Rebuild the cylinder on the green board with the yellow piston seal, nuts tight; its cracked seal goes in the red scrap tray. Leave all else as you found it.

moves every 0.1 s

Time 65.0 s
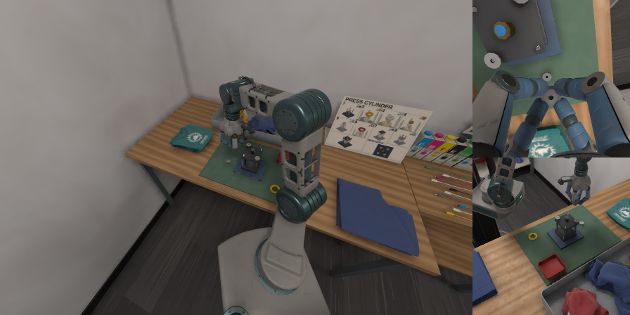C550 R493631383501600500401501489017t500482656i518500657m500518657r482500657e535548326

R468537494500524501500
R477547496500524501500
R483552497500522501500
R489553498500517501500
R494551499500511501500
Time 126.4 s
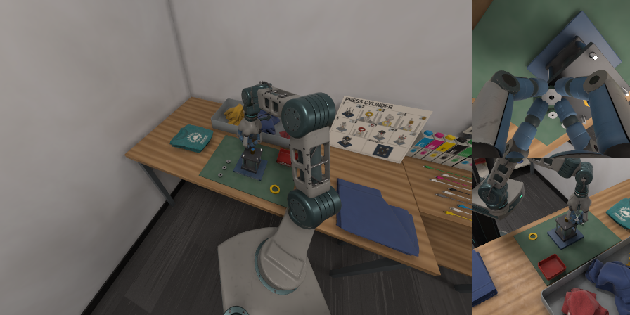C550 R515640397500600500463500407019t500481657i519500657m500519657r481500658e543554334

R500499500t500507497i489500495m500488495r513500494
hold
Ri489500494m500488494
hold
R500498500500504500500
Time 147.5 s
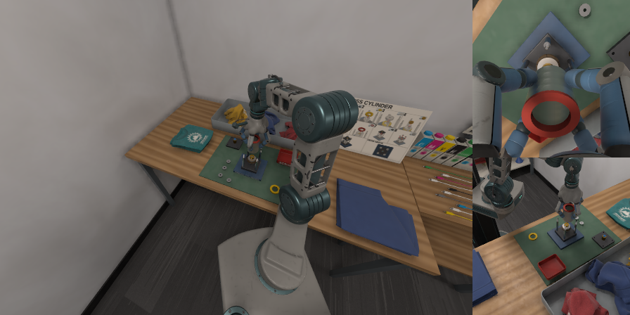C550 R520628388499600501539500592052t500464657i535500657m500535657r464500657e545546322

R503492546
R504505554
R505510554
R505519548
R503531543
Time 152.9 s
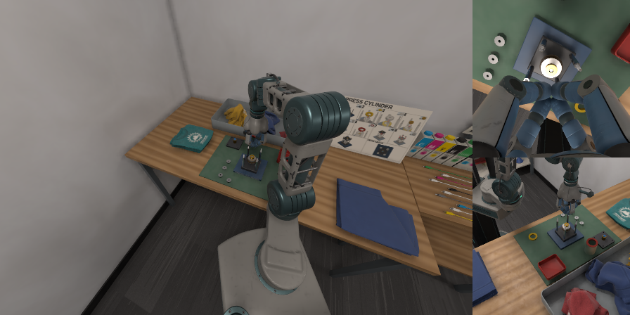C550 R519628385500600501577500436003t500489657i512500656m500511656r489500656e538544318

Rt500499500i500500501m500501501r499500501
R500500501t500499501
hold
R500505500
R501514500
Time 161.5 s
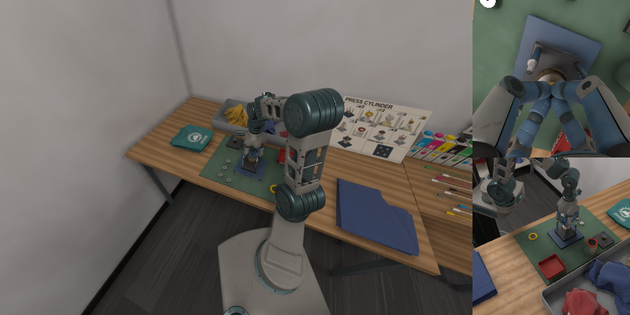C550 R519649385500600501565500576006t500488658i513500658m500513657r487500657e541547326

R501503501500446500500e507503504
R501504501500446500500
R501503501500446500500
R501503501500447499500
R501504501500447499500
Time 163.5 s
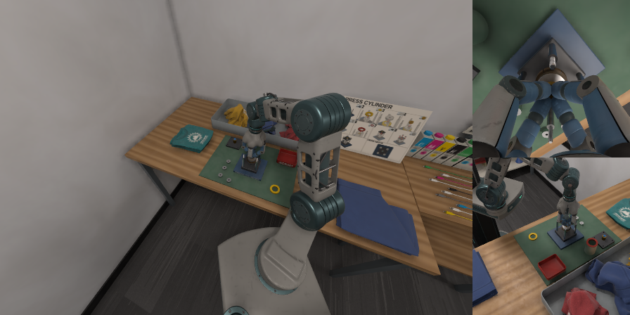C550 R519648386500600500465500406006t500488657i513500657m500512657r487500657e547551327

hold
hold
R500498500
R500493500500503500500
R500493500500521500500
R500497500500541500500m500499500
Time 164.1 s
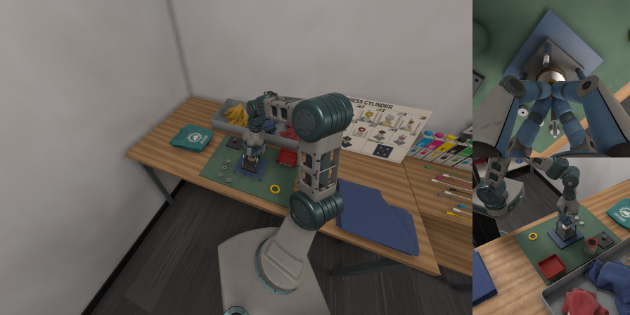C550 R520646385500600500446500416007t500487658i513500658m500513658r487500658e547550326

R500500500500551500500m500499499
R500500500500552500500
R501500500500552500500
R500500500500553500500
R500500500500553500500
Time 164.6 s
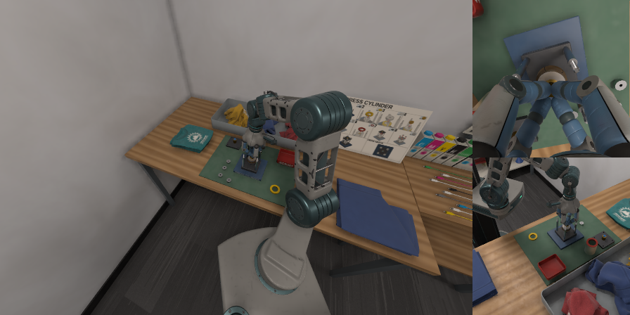C550 R520646385500600500400500497007t500487658i513500658m500513658r487500658e546549326

R500500500500552500500e500500501
R500500500499552500500
R500500500499553500500
R499500500500553500500
R500500500500552500500
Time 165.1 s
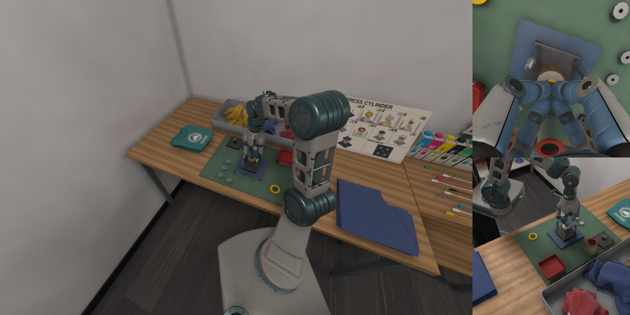C550 R520647385500600500441500581007t500487658i513500658m500513658r487500658e545548326

R501500500500552500500
R500500500500553500500
R499500500500553500500
R500500500500553500500
R500500500500552500500
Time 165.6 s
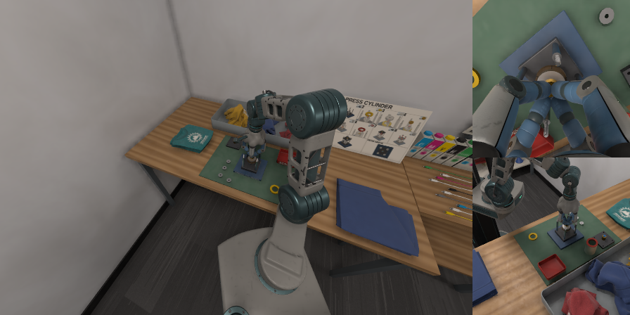C550 R520647385500600500534500594007t500487658i513500658m500513658r487500658e542547326

R500500500500552500500e499500499
R500500500501552500500
R501500500501553500500
R500500500500553500500
R500500500500552500500
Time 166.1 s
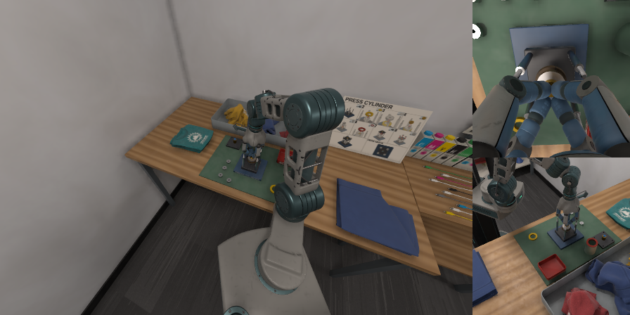C550 R520646385500600500597500525007t500487658i513500658m500513658r487500658e541547325

R500500500500552500500
R500500500500553500500
R500500500500553500500
R500501500500549500500
R500505500500531500500e499500502
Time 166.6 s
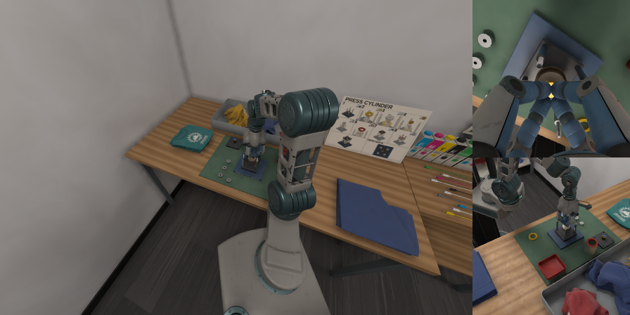C550 R520647385500600500579500439007t500487658i513500658m500513658r487500658e537546325

R500509500500508500500
R500507500500480500500
R500503499500458500500
R500503500500448500500
R500503500500446500500
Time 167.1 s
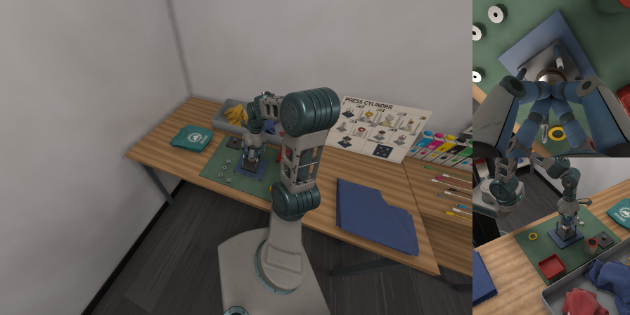C550 R519648386500600500599500489006t500487658i513500658m500513658r487500658e539547326

R500503500500446500500
R501503500500446500500
R501503500500446500500
R501503500500447500500
R501504500500447500500m500499500
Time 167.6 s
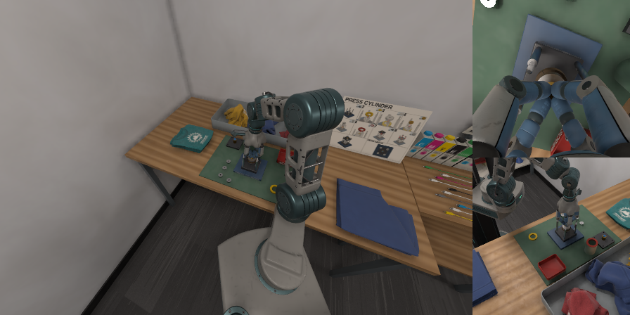C550 R519648385500600500565500576006t500487658i513500658m500513658r487500658e541547326

R501504500500446500500
R501504500500446499500
R501504501500446499500r501500500
R501504501500447500500e507504503
R501504501500447500500
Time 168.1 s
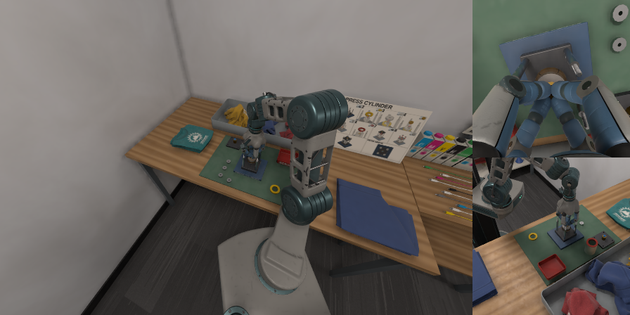C550 R520648385500600501474499597006t500487658i513500658m500513658r487500658e544548327

R501504501500446500500
R500504501500446499500t500500499
R500504501500446499500
R500504501500446500500
R500504500500446500500
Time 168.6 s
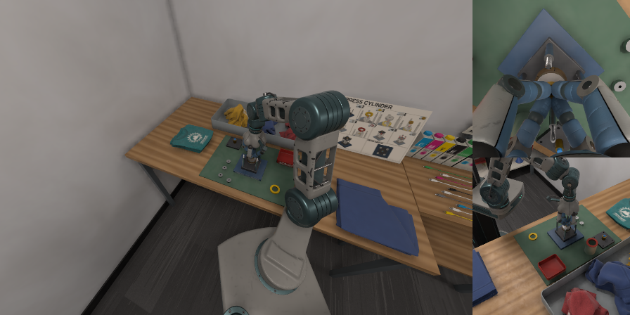C550 R520648385500600500406499533006t500487657i513500658m500512657r488500657e545549327

R500504500500446500500t500500501
R500504500500447499500
R500504500500447499500
R500504500500446500500
R500504500500446500500
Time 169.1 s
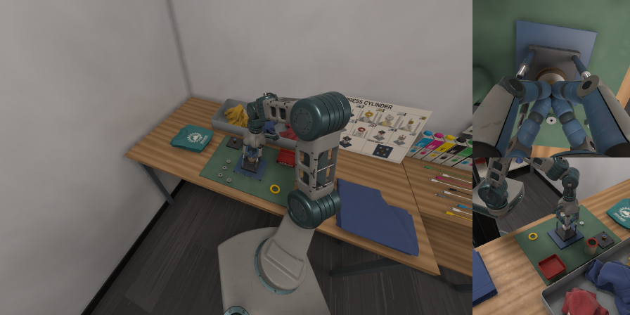C550 R520648385499600500420500441006t500487658i513500658m500512658r488500658e546550327

R500504500500446500500i498500499
R500504500500450499500
R500504500500468500500t500501500
R500504500500487500500
hold
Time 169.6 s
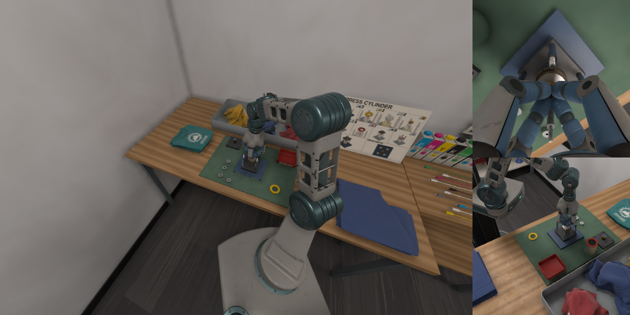C550 R519648385500600500465500406006t500488658i513500657m500512658r488500658e546550327

hold
R500498500
R500493500500503500500
R500493500500521500500i499500500
R500497500500541500500i499500500e501501500
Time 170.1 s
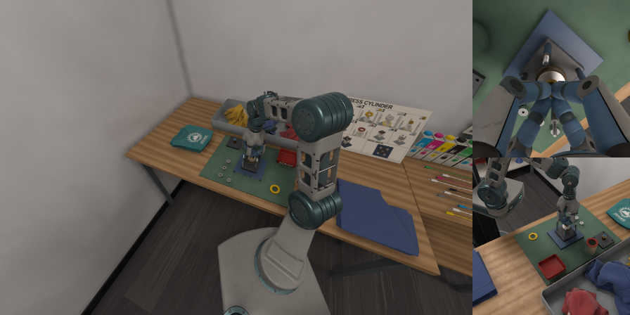C550 R520646385500600500446500416006t500488658i513500658m500513658r487500658e547549326

R500500500499550500500i499500500
R501500500500552500500i499500500
R500500500500553500500i500500499
R499500500500553500500i500500499
R500500500500553500500
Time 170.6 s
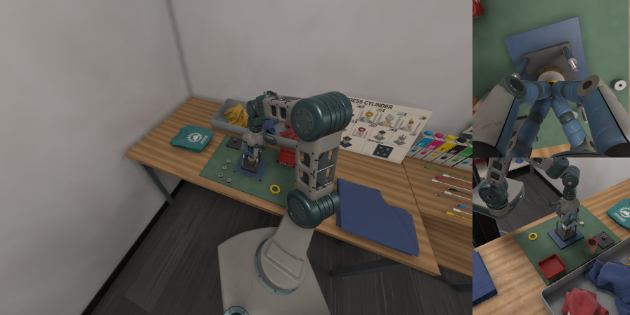C550 R520646385500600500400500497006t500488658i513500657m500513658r487500658e546549326

R500500500500552500500i499500500
R500500500500552500500
R500500501500553500500
R500500500500553501500
R500500500500552501500
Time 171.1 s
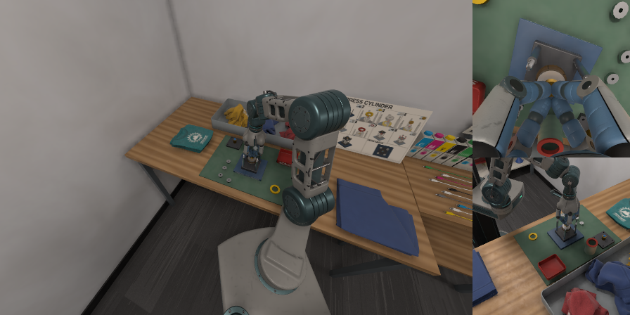C550 R520646385500600500441500581006t500488658i513500658m500513658r487500658e544548326

R500500500500552500500
R500500500499553500500e499500501
R500500500500553500500
R501500500500552500500
R500500500500552500500
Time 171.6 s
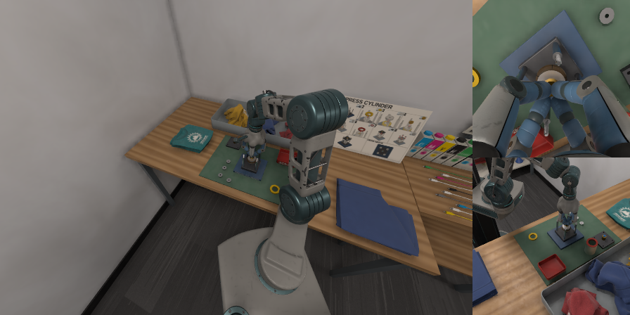C550 R520646385500600500533500594006t500488658i513500658m500513658r487500658e543547326

R499500500500553500500
R500500499500553500500
R500500500500552500500
R500500500500552500500
R500500500500553500500e498499499
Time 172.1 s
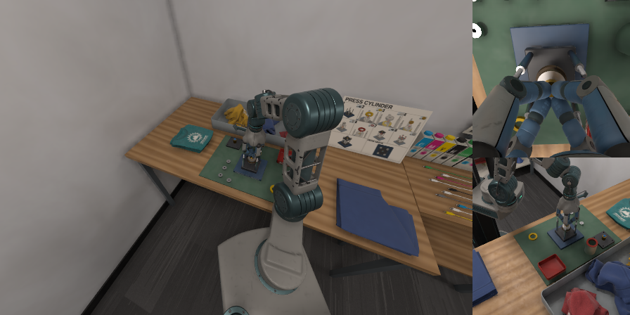C550 R520646385500600500597500525006t500488658i513500658m500513658r487500658e540547325

R500500500501553500500
R501500500501552500500
R500500500500552500500
R499501500500549500500
R500505500500531500500
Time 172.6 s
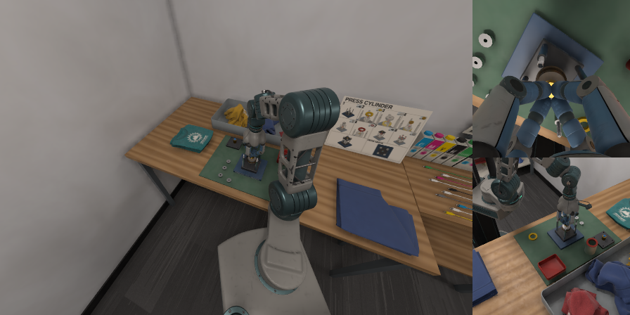C550 R519647385500600500579500439006t500488658i513500658m500513658r487500658e537546325

R500509500500508500500
R500508500500480500500
R500503500500459500500t500500499
R500503500500449500500
R500503500500446500500
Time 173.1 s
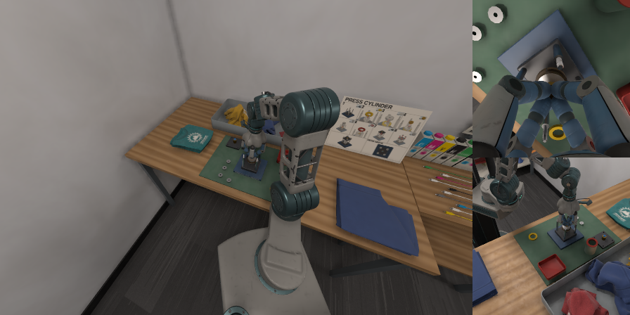C550 R519648385500600500599500488006t500487657i513500658m500513658r488500658e538546326

R500503500500446500500r500500499
R500503500500446500500e508503503
R500503500500446500500
R500503500500446500500
R500503500499446500500r500500501
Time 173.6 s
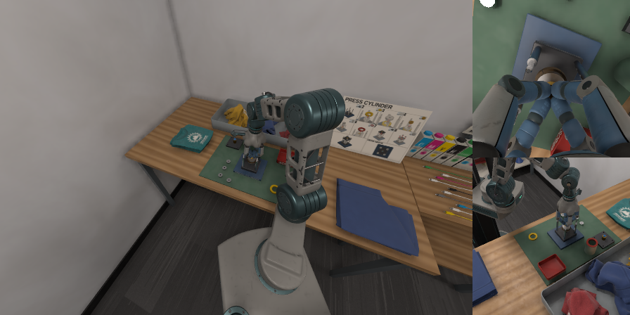C550 R520648385500600501565499576006t500487657i513500657m500512657r487500657e541547326

R500503500499446500500t500500501
R500503500500446500500m500501500
R500503500500446500500
R500504500500446500500
R500504500500446500500r501500500
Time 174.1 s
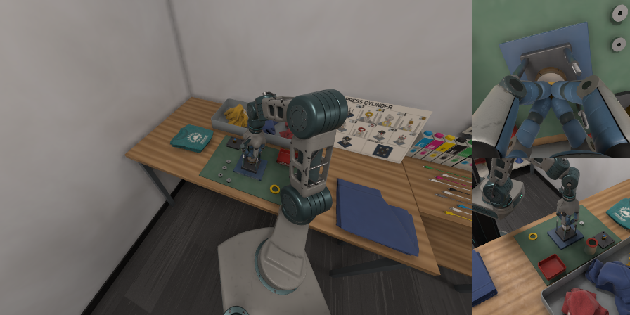C550 R519648385500600501474499597006t500488658i513500658m500513657r487500658e543548327

R500504500500446499500
R500504500500447499500
R500504500499447500500
R501504501499446500500
R500504500500446500500
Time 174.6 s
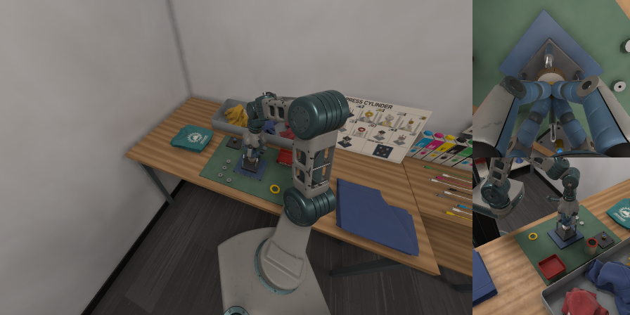C550 R520648385500600500406500533006t500488658i513500658m500513657r487500658e544549327

R500504500500446500500m500499500e505504501
R500504500500446500500
R500504500500446500500
R500504500500446500500
R500504500500446500500
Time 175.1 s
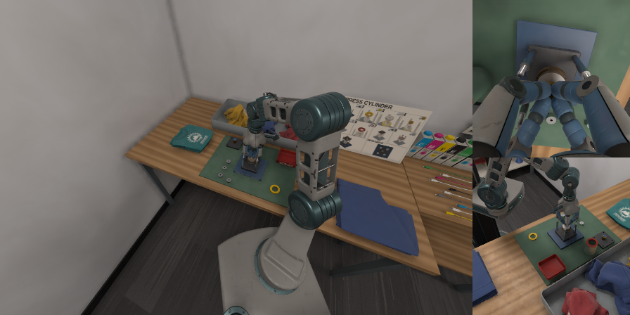C550 R520648385500600500420500440006t500488658i513500658m500513658r487500658e546550327

R500504500500446500500t500500499
R500503500500450500500i499500499r501500499
R500497500500468500500
R500492500
R500491500500497500500t500500501i499500500
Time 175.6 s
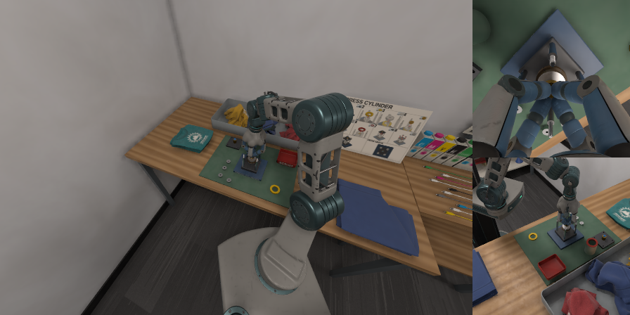C550 R520646385500600500465500406007t500487657i513500657m500513658r488500657e547550326

Rr500500501
Ri500500501r500500501
Rr501500500
Rr500500499
R500501500t500489499i511500499m500511499r489500499
R500503500t500488500i512500500m500512500r488500500
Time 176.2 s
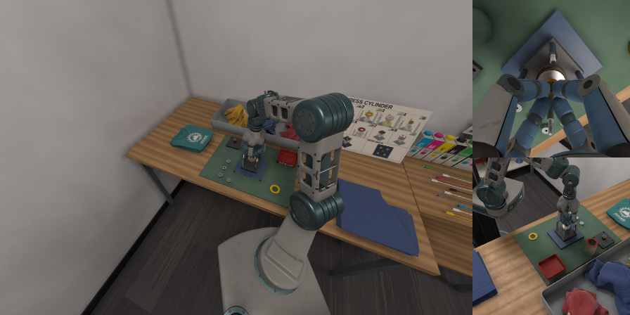C550 R520646385500600500466500406016t500482658i517500658m500517657r483500657e547550326

R500505500t500490500
R500505500t500496500i505500500r495500500
R500505500
R500505500
R500505500
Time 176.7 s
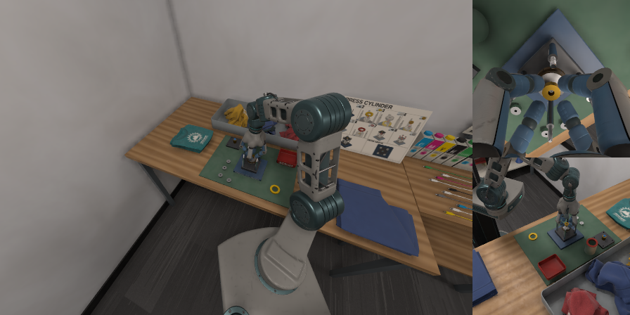C550 R519649385500600500466500406031t500475658i525500658m500525658r475500657e547550327

R500505500
R500505500
R500505500
R500504500
hold
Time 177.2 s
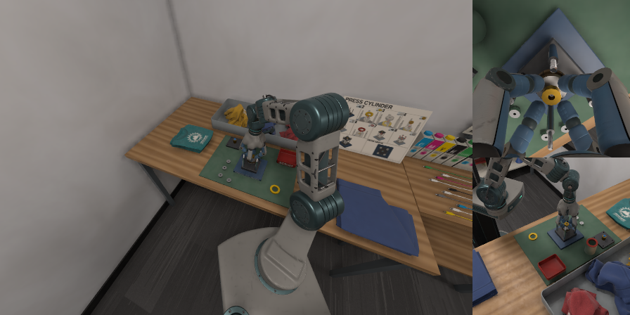C550 R519651385500600500466500406031t500475658i525500658m500525658r475500657e546551328

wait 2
Rt500505500i494500500m500494500r505500500
hold
Rt500505500i494500500m500494500r505500500
Rt500503500i499500500r505500500
Rt500503499i495500498m500495498r504500499
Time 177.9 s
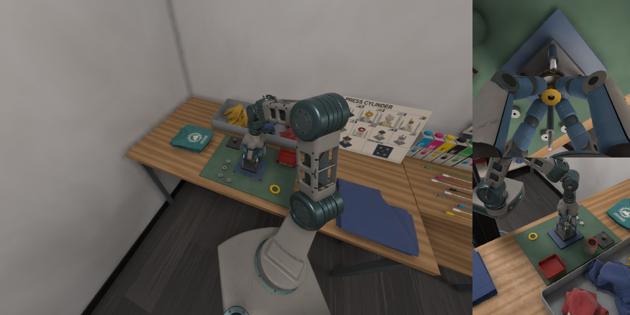C550 R519651385500600500466500406022t500479658i521500658m500521659r480500658e546551328

Rt500507496i488500494m500488494r511500495
Rt500509495i485500492m500485492r513500493
Ri486500493
R500499500
R500497500
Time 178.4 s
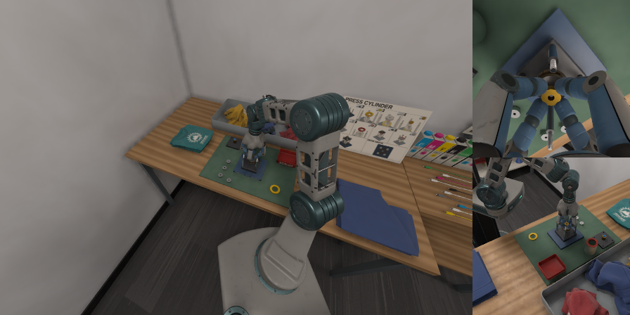C550 R520651385500600500466500406020t500480657i519500657m500519658r481500657e546551328

R500497500
R500498500
hold
hold
R500496500500514500500
R500492500500527500500
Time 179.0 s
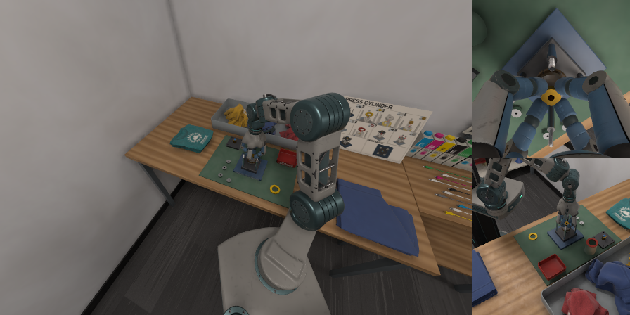C550 R520649385500600500459500409020t500480657i519500657m500519658r481500657e547550327

R500488500500532500500i486500493r513500493
R500484500500532500500t500509496i484500492m500484492r515500492
R500475500500532500500t500511495i482500491m500482491r517500491
R499466500499532500500
R494459504499532500500m500482490
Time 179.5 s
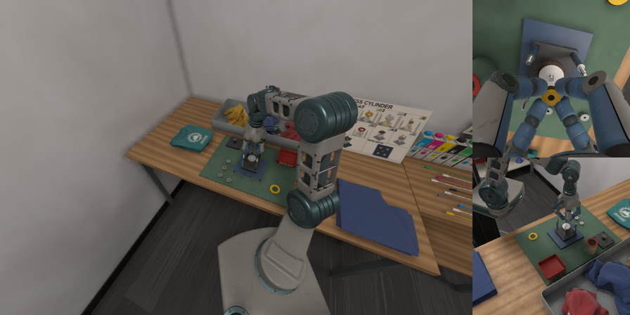C550 R519638385500600500415500448019t500481657i519500657m500519657r481500657e547548323

R487460511500532500500e494500503
R474477521500532499500
R464496530499532500500
R458510534499532500500
R461516532500533500500
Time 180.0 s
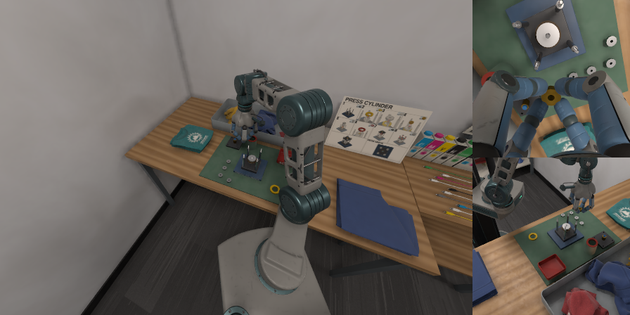C550 R505629397500600499400500505019t500481657i519500657m500519657r481500657e537551333

R470528524501533500500
R478542518501532500500
R484550513501532500500
R487551510501531500500
R491551507501522501500
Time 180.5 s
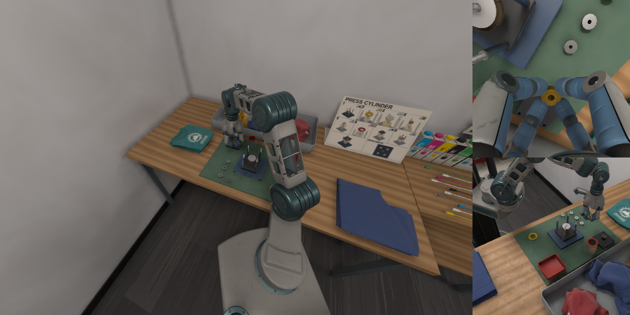C550 R493650406501600499420501561019t500481657i519500657m500519657r481500657e524560346

R495549505501513501500
R499541502
R500532500
R500521499
R501512500
